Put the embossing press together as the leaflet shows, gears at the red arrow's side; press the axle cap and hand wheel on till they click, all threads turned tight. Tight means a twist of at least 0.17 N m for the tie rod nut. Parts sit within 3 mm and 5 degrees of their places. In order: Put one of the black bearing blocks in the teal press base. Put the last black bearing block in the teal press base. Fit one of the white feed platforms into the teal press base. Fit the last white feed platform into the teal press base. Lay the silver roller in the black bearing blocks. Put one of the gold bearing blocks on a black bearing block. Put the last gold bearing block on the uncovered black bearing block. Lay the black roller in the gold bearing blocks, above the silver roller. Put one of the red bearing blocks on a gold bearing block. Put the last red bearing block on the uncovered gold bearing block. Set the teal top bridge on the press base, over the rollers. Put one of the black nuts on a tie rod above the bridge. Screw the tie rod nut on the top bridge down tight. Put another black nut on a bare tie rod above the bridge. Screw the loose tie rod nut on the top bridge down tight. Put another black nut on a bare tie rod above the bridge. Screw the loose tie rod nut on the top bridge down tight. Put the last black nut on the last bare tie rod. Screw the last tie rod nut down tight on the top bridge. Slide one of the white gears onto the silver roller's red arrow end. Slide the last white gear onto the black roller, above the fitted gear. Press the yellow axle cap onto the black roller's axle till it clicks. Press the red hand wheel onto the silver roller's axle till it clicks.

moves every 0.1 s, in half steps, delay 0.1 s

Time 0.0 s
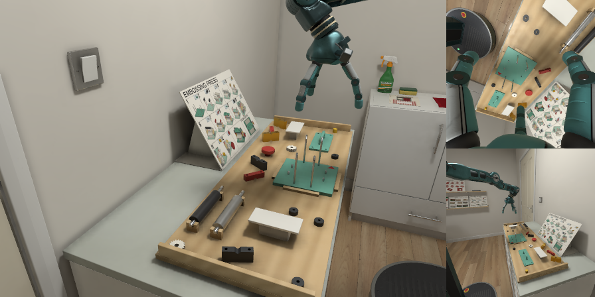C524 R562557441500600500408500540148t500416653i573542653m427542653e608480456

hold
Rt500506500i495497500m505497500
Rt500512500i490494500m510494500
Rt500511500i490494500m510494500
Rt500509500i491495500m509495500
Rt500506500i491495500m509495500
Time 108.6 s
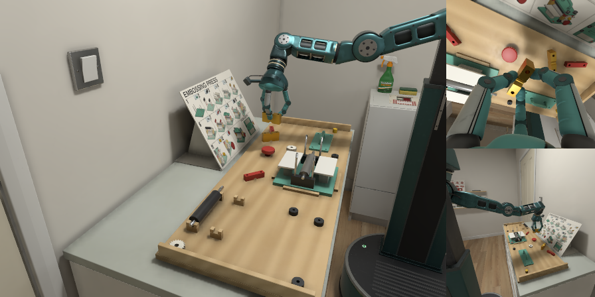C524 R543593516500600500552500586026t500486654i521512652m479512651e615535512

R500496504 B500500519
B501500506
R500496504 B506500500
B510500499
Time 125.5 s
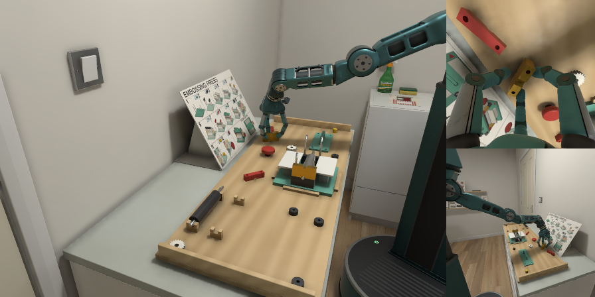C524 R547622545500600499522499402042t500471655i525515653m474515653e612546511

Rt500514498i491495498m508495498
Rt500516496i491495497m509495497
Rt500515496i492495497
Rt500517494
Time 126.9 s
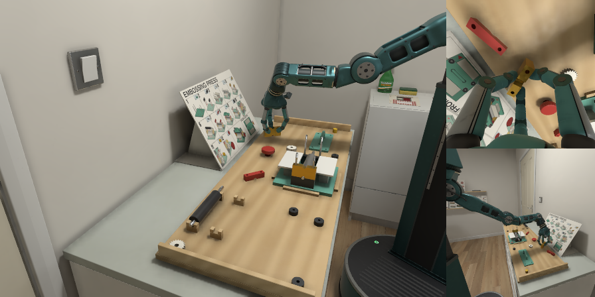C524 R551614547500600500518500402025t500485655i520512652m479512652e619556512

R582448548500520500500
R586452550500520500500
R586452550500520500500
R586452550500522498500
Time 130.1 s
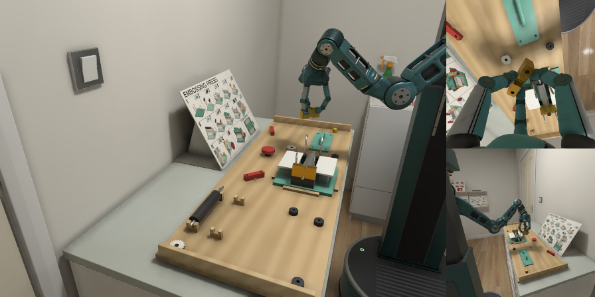C524 R576588516500600500529500404025t500485655i520512652m479512652e635567492

B519500499
B528500499
R497498492 B537500499
B545500499
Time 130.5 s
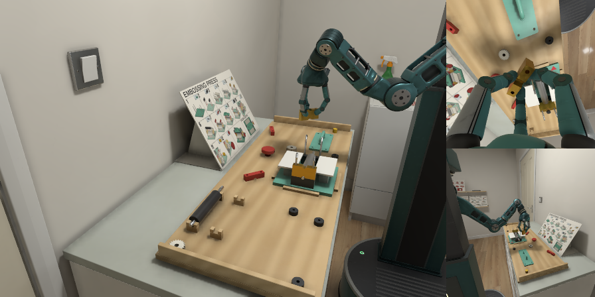C524 R573588510500600499529499404025t500485655i520512652m479512652e632568486

B551500500
B557500500
B562500499
B565500499
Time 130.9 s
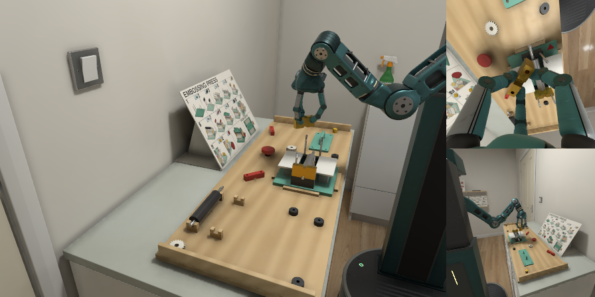C524 R563588486500600499529499404025t500485655i520512652m479512652e620567459

B567500499
B568500500
B568500500
B567500500
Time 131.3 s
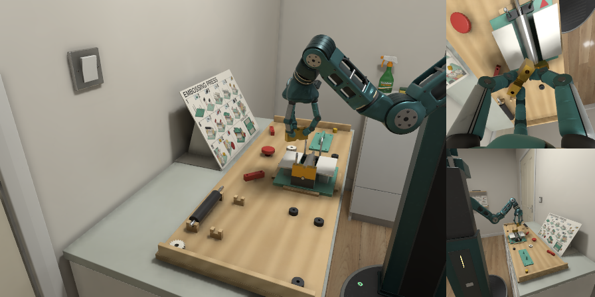C524 R552588462500600500528499404025t500485655i520512652m479512652e611567439

B565500499
B560500499
B555500499
B549500500
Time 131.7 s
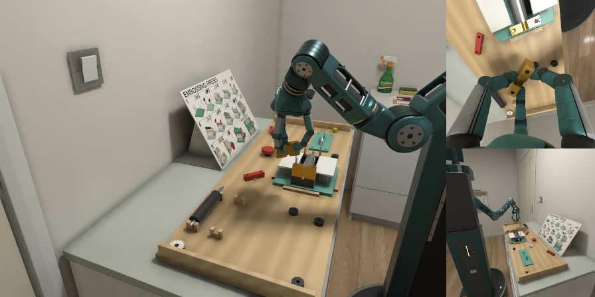C524 R540588433500600500528500404025t500485655i520512652m479512652e597567407

B542500500
B533500500
B525500500
B517500500
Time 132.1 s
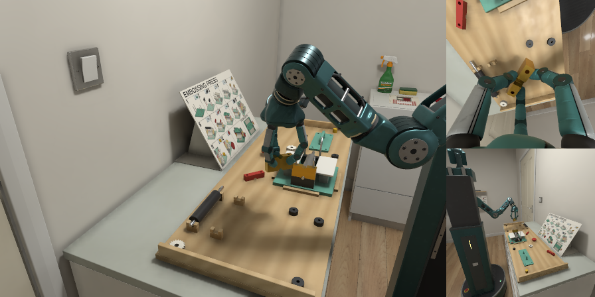C524 R533588417500600500528500404025t500485655i520512652m479512652e591567393

hold
B501500494
B500500481
B500500466
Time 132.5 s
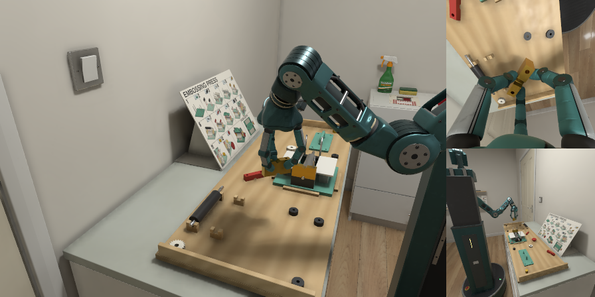C524 R532588415500600500528500404025t500485655i520512652m479512652e590567392

R500498500 B500500453
R500498500 B500500442
R502498502 B500500434
B500500430
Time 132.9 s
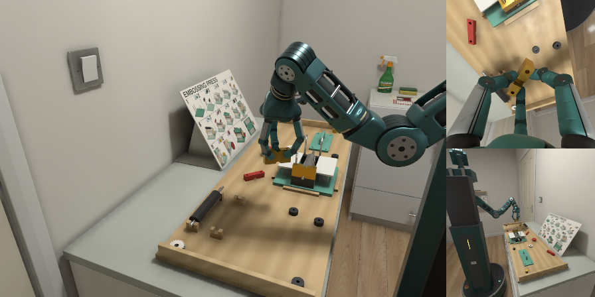C524 R535588432500600500514500401025t500485655i520512652m479512652e590567400

R502498502 B500500430
B500500433
B500500438
B500500448
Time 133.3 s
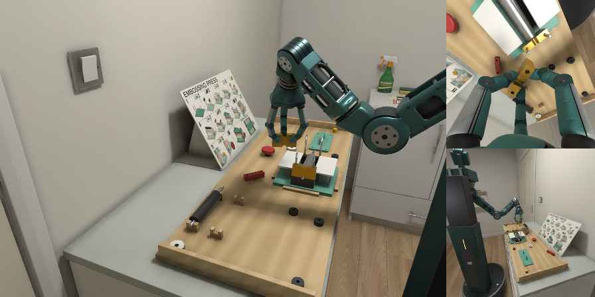C524 R544588458500600499493499400025t500485655i520512652m479512652e591567415

B500500460
B500500474
B500500488
R498498496
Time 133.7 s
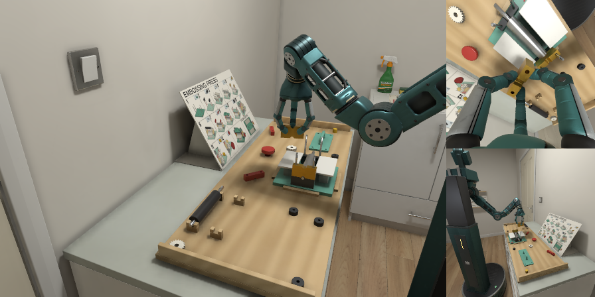C524 R552588472500600499480499402025t500485655i520512652m479512652e593567423

hold
hold
hold
hold
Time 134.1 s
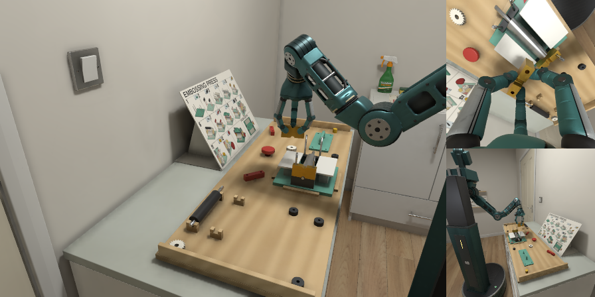C524 R552588471500600499480499402025t500485655i520512652m479512652e593567423

R525500516500506500500
R551502535500514500500
R572504549500520500500
R581506558500524500500
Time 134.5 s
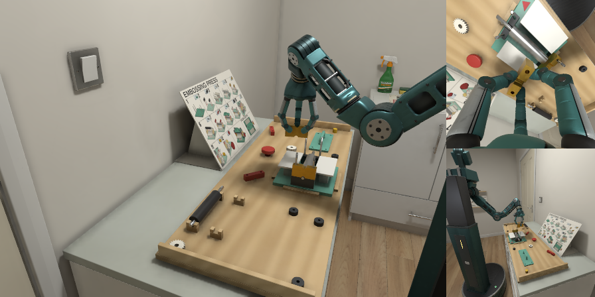C524 R557588475500600499475499403025t500485655i520512652m479512652e595568425

R571510551500522500500
R553510535500516500500
R527506517
R508500505
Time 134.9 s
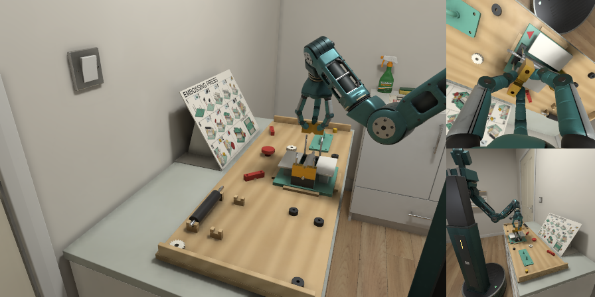C524 R573591486500600499460499408025t500485655i520512652m479512652e603570430

hold
hold
R498500500504500498500
R498500498508500497500
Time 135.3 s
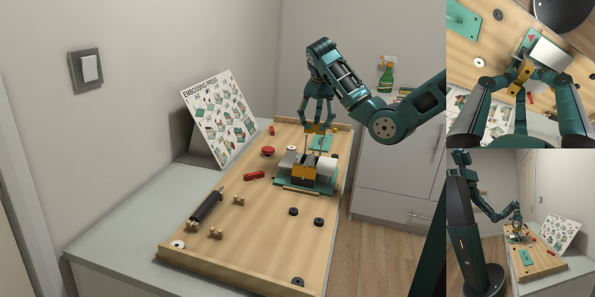C524 R573591487500600500460500408025t500485655i520512652m479512652e603570430

R500500496511500495500
R500502496510502497500
R500506498506500499500
R500506500
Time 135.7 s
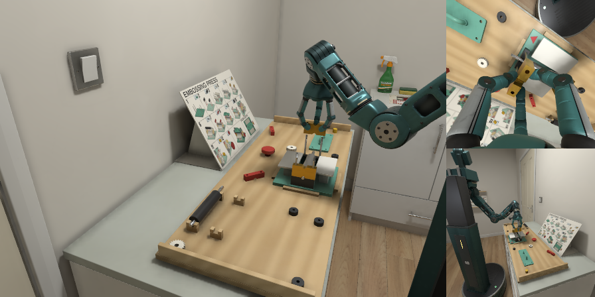C524 R573592486502600506459507409025t500485655i520512652m479512652e603572427

R500508500
R500508500
R500510500
R500510500
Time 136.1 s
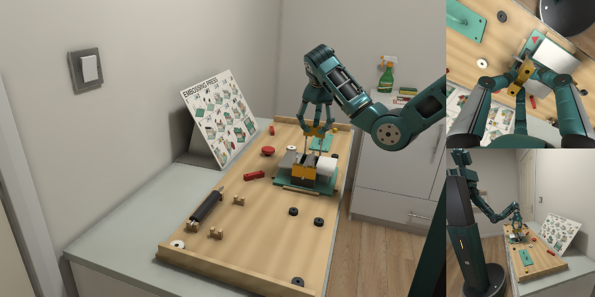C524 R573594486503600507460507409025t500485655i521512652m479512652e604572426

R500506500
hold
hold
R500520500
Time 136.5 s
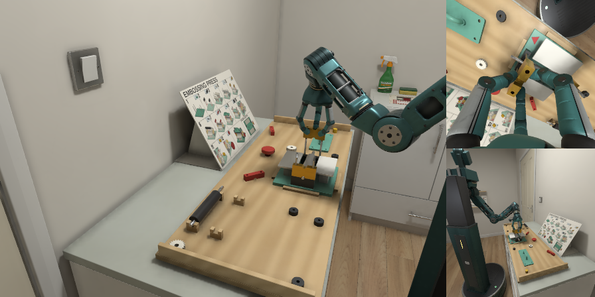C524 R573595487503600507460507409025t500485655i521512652m479512652e604573426

R500546500
R500562498
R500564498
R500548500
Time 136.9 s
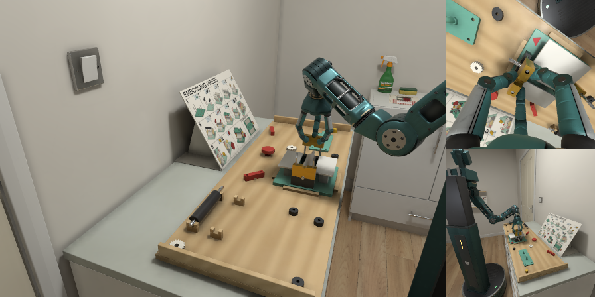C524 R573606486503600507460507409025t500485655i521512652m479512652e607576422

R500530500
R500512500
hold
hold
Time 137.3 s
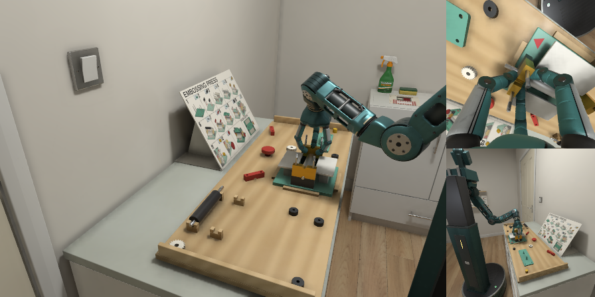C524 R573612487503600507460507409025t500485655i521512652m479512652e608577422

R500502500t500513494i497499499m503498499
Rt500499500i499500500m500500501
Ri501501500m499501500
Rt500499500i502501500m498501500
R500502500t500499499i503502500m497502500
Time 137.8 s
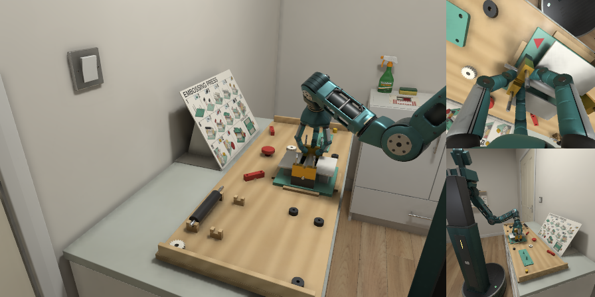C524 R573612486503600507460507409028t500482655i521512652m479512652e608577422

Rt500498499i503502500m497502500
Rt500490498i509505500m491505500
Rt500482498i514508501m487508500
Rt500480498i516509500m484509500
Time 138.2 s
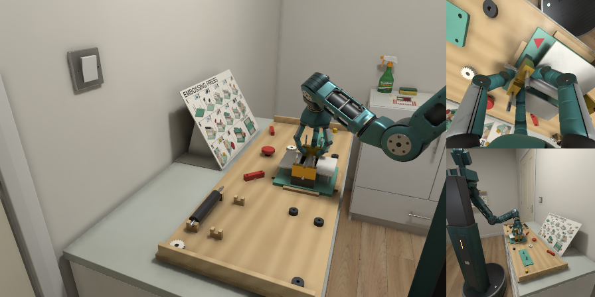C524 R573612486503600507460507409044t500473653i528516652m472516652e608577422

Rt500485499i516509500m483510500
Ri514508500m485508500
Ri511507500m489507500
Ri508505500m492505500
